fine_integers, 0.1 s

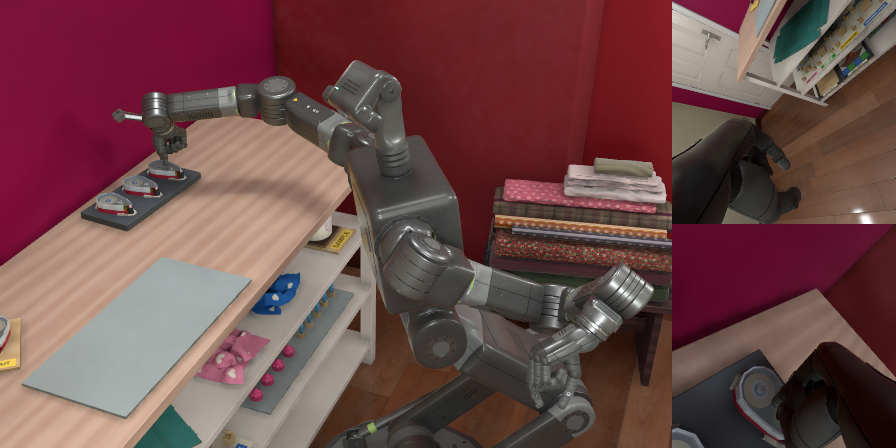R 519 -656 878, 2 -1 -100, -22 -97 1, 0, tips 21 44 80, 18 45 124, 6 44 74, -10 40 67, -22 38 59. L -123 465 920, 11 39 -91, -97 26 0, 12, tips 15 -27 124, 16 -65 126, 7 -44 74, -10 -40 66, -21 -39 59. Base. Camera 400 1533 1941, -13 -85 -51, -99 16 -1
51864,-65572,87752,31122,-3502,316,0,2113,4403,8021,1767,4529,12356,618,4354,7419,-1041,3990,6664,-2202,3840,5932,-12272,46517,91993,-16981,22079,3601,1192,1467,-2750,12417,1567,-6512,12588,669,-4372,7383,-973,-4009,6581,-2144,-3891,5928,0,0,0

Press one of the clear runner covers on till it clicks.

51771,-65251,85767,31241,-3469,7,0,2111,4449,8030,1714,4820,12470,613,4327,7454,-1041,3992,6655,-2188,3842,5920,-12172,46499,92044,-16976,22083,3626,1187,1478,-2754,12413,1560,-6515,12590,664,-4365,7322,-974,-4009,6589,-2079,-3896,5870,-2,7,3
